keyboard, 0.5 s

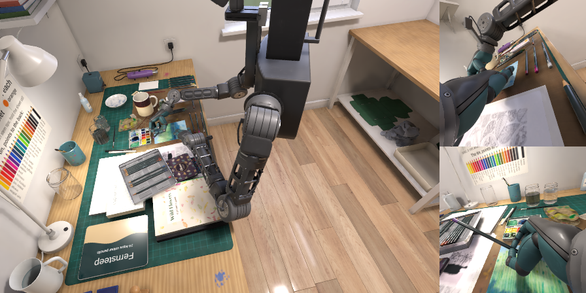R -368 904 905, 9 70 -71, -99 1 -12, 0, tips 19 36 106, 19 52 107, 6 45 63, -10 43 56. L -217 952 873, -14 97 21, 55 25 -80, 21, tips 55 -104 75, 24 -133 108, 5 -146 109, -16 -135 107. Base. Camera 1678, -3 75 67, 100 5 0

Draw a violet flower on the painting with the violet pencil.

R> d1 f1 index 0 0 -1 L> x15
